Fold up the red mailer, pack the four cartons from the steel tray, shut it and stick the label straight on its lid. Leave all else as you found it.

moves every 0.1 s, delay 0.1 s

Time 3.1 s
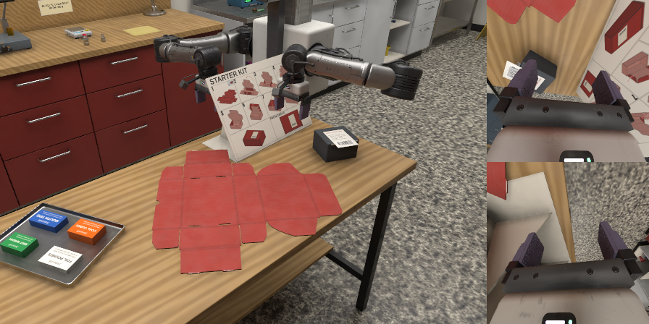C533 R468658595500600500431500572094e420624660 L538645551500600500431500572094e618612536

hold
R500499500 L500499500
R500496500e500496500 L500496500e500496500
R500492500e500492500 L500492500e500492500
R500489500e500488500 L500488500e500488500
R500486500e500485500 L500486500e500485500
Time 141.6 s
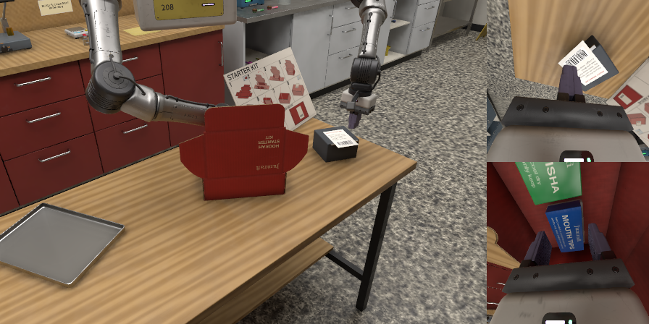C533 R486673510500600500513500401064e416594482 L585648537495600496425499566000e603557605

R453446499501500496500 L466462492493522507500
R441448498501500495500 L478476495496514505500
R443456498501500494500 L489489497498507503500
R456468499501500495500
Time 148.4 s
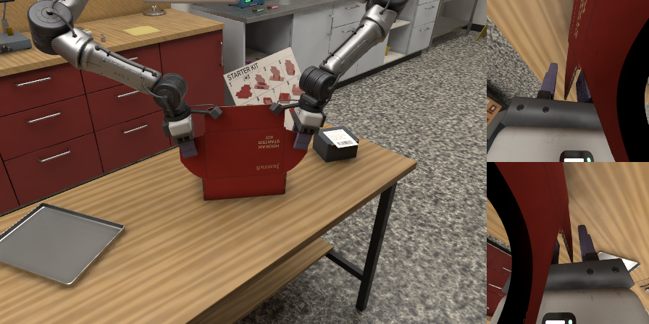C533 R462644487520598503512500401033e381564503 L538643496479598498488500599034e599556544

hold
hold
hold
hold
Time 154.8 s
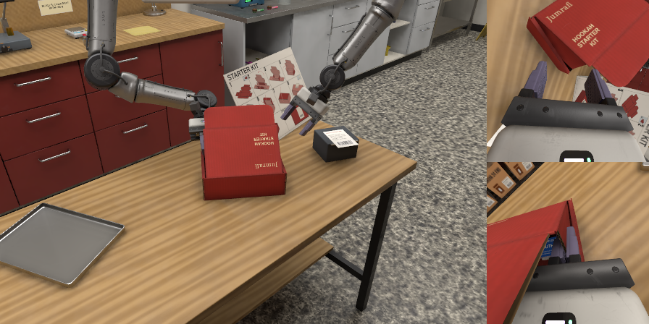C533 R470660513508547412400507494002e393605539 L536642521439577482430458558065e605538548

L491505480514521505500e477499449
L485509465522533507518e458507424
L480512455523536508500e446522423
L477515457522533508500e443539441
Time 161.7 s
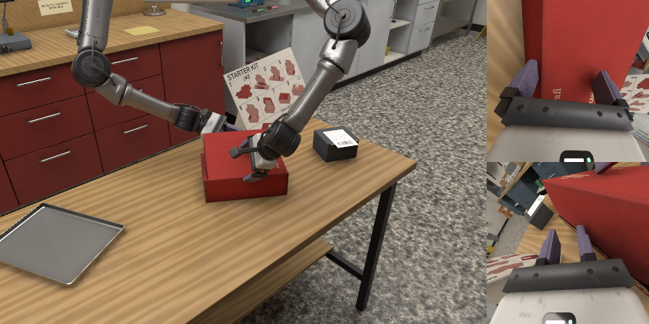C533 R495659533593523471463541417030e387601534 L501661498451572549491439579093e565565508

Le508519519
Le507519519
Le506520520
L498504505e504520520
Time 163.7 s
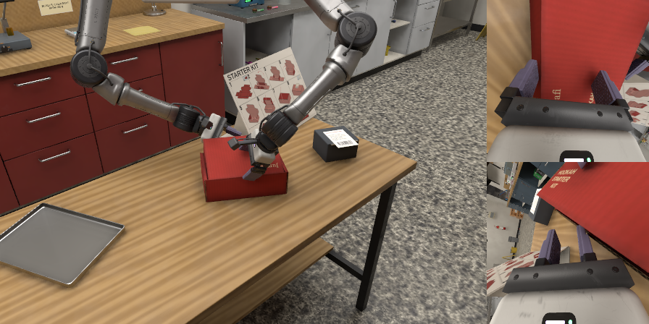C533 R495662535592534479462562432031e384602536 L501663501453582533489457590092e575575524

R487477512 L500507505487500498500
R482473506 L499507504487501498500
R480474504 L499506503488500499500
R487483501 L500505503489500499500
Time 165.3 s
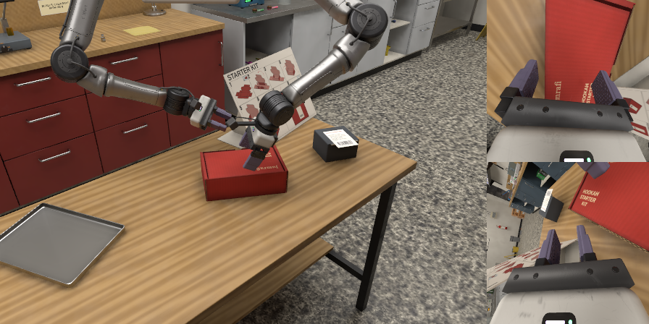C533 R487648540592534479462562432031e373597534 L501657502456589509488485598092e582570528

hold
R499481497500500500497e498488486 L501485502
R497462491500500502492e497474469 L503472506500501500484
R491454477500498508500e500451446 L505474513499506498500
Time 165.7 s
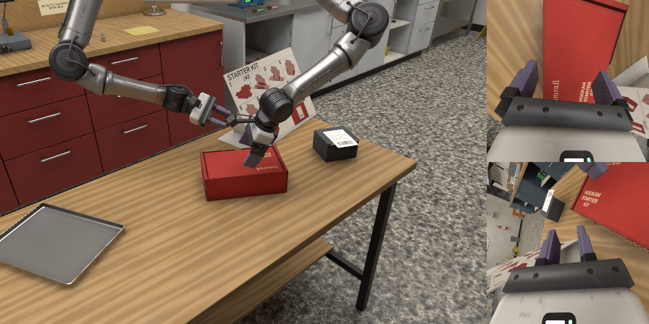C533 R486644540592534479461562432031e372596533 L501653503456589509489484598092e583569528

R485458466501497515486 L508488521498512497470
R480464459502495522500e509419436 L508498525497518496500
R479470459502495526500e512415446 L509502526496521495500
R480473460502494527495e518411455 L509504525496523494475
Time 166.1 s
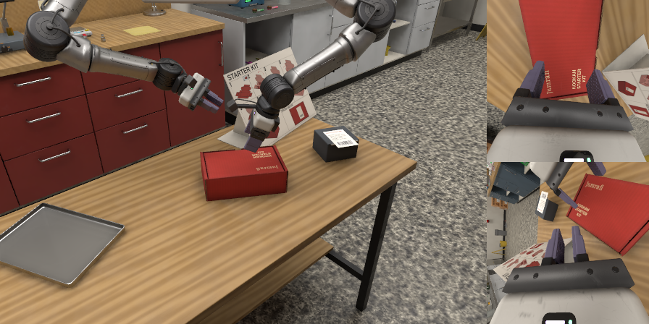C533 R480628526582555484451553431017e373571509 L504649511463592514507488599068e587565530

R479475461502494528500e526408464 L509506524496524494500
R479476460502494529500e537403473 L509507523496526493500
R479478462502495529496e544402483 L509508522496525493486e497501497
R484481469502496523500e544419493 L507507519496522494500e496501495
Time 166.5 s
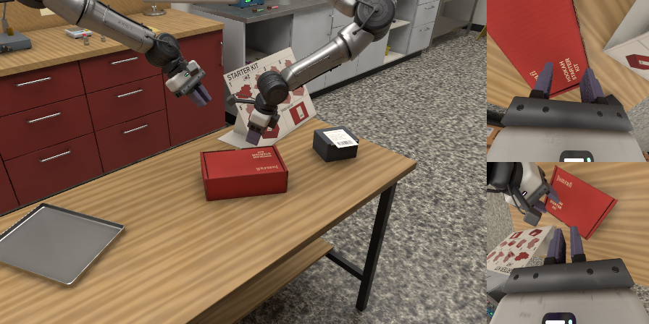C533 R471617510556582491439533428007e382534494 L508651521477596519540492591043e587565529

R488487477501497517500e539439501 L506506515497517496500e496502495
R490490482501497514500e539449505 L504504512498515496500
R490490482501497514500e547448510 L505504511498514496500
R490489482501498513500e554449516 L505505511497514496500
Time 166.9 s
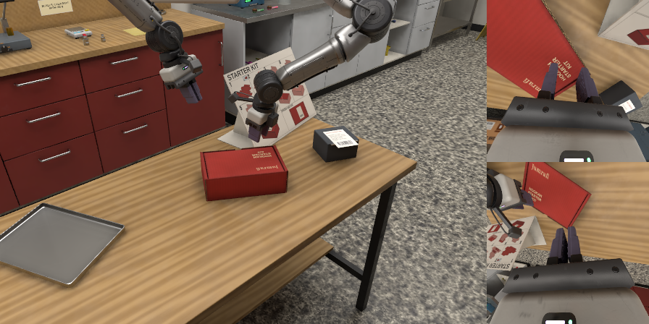C533 R466612501534594495437519425006e398507493 L510653527488597519561492579033e585565528

R490490481500498513500e543462516 L505505511497514496500
R489488479500498514495e518478510 L505506514497517496486
R486484474501497517500e489496500 L507508518496524494500
R484481472502496520500e474507494 L509510522495529492474
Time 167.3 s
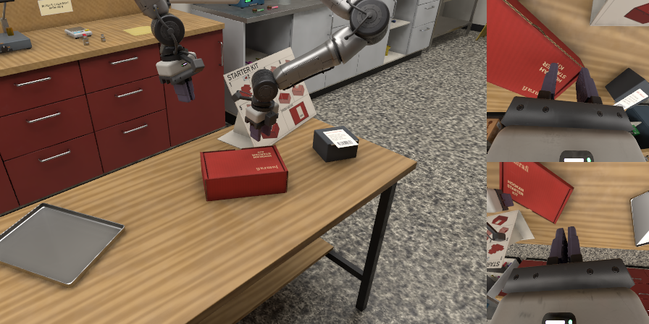C533 R461607493516599496436507423006e414491498 L513656532497599516577492563033e583567526

R487485480503497515500e478510494 L510510524495531492500
Re491504498 L510510525495531492473
R499499499500500502500 L509508521496525494500
L505505514497516496500
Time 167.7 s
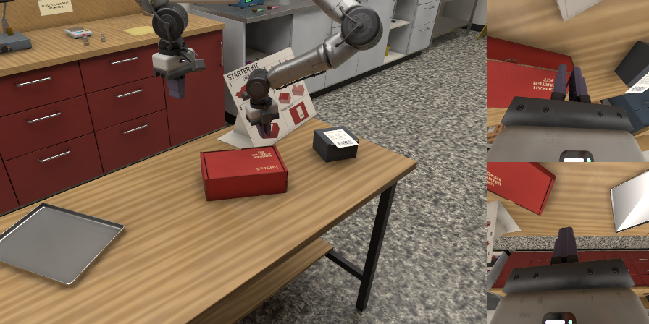C533 R457602486499600499438499421000e406493497 L517660542514599506595485526005e579570525

L503502506498507498500
hold
hold
hold
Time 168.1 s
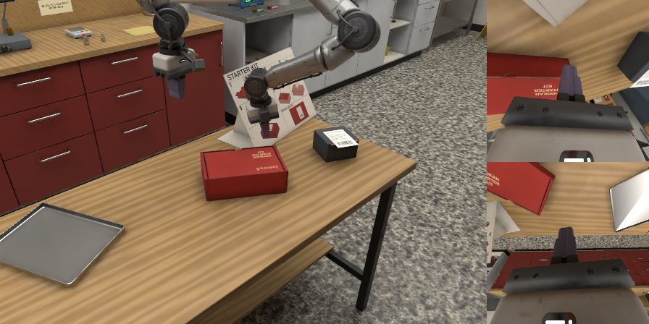C533 R457602486498600499438498421000e407493497 L518661544516599502597483517000e578573525

L501516500
L502531500
L502536499e487515501
L502530495
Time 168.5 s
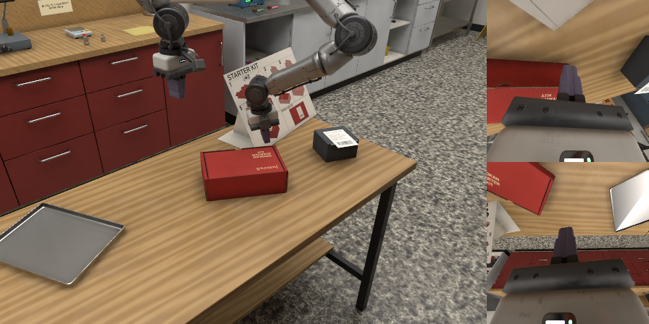C533 R457602486498600499438498421000e407493497 L518669545517599503597483517000e576576526

L503521490500501500500
L504512488500502500500
L508505485500506500500
L511501484500510500500
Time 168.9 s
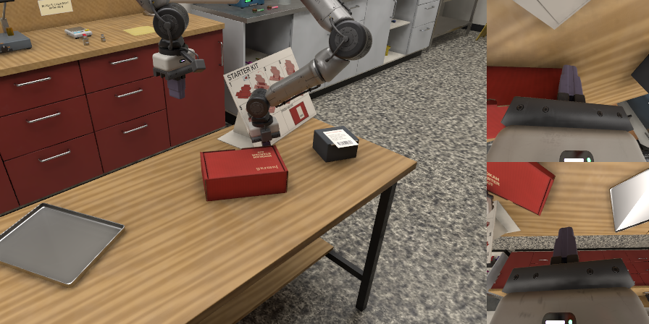C533 R457602486498600499438498421000e407493497 L520677541517599502597483515000e573578525

L513499483500512500500e506491497
L512499483500512500500e508493501
L511500482500512500500e506493500
L510500481500513500500
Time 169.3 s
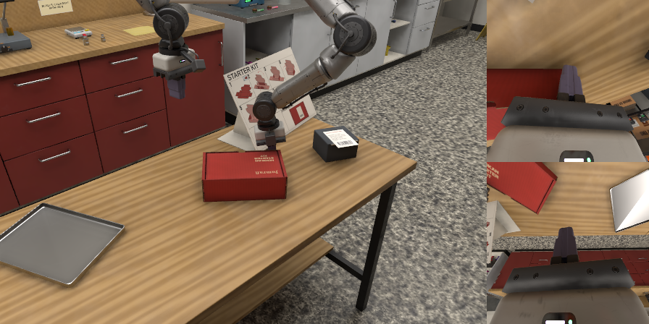C533 R457602486498600499438498421000e407493497 L524677534517599500599483499000e575575524

L509500480500513500500
L508500481500512500500e503494498
L507500481499512500500e505496502
L507500482500512500500e504496500
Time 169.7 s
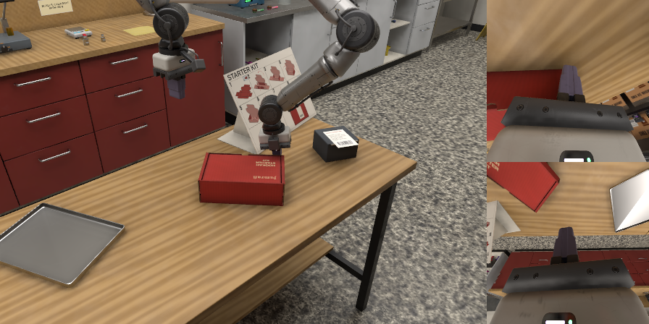C533 R457602486498600499438498421000e407493497 L528677526517599497597483481000e576572523

L506499481500513500500e500494494
L505499479500513500500e498493492
L504500479499512500500e499495496
L503500479500512500500e501498500
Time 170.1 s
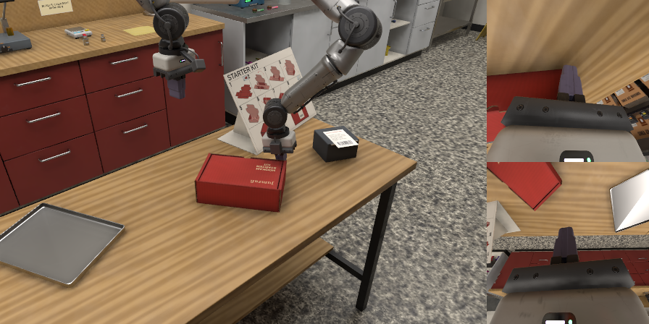C533 R457602486498600499438498421000e407493497 L530677518516599493592483464000e577569521

L502500480500512500500
L501500480500512500500
L500500479499513500500
L499499479500512500500e496497494
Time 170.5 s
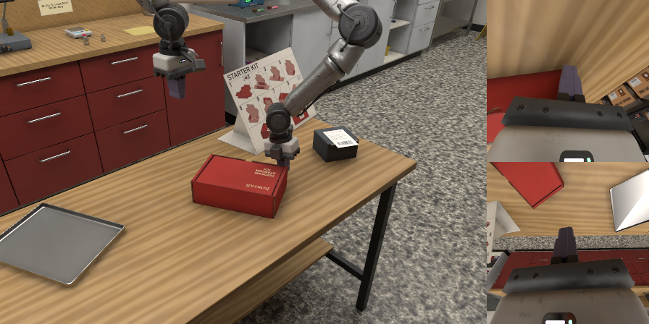C533 R457602486498600499438498421000e407493497 L531677510514599491584483449000e576568520

L499499485500509500500e499500499
L499499492500505500500e501501502
L503497501e505499504
L505495506
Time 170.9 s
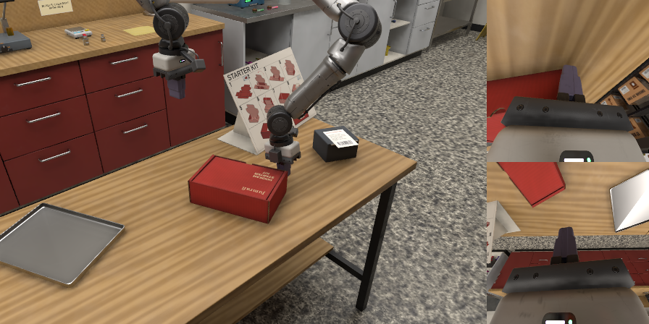C533 R457602486498600499438498421000e407493497 L531676504513599489578483439000e576568519

L505495506
hold
hold
hold
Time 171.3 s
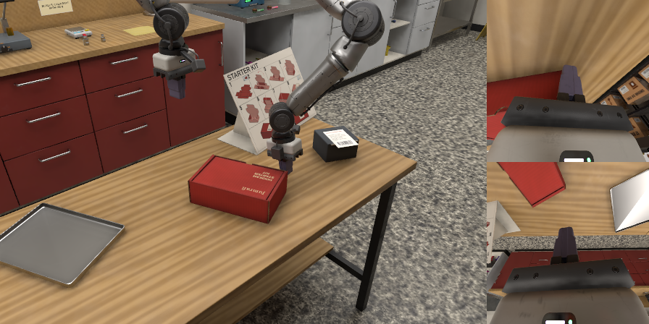C533 R457602486498600499438498421000e407493497 L532675506513599489578483439000e578566520

L500483501
L500466501
L502455500
L503456502e519473505
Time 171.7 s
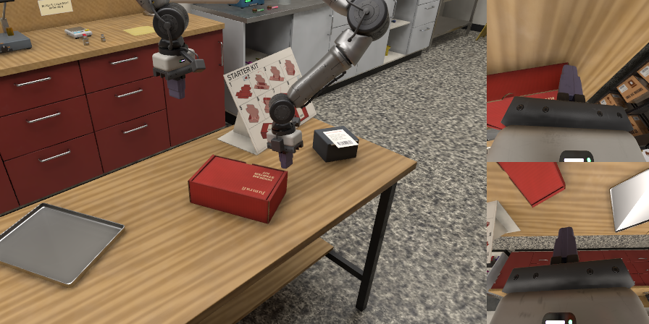C533 R457602486499600499438498421000e407493497 L532666506513599489578483440000e581563521

L508462509501499499500e519475508
L515469516502498498510e520479514
L522475523504495497507e520482518
L525478526505491495508
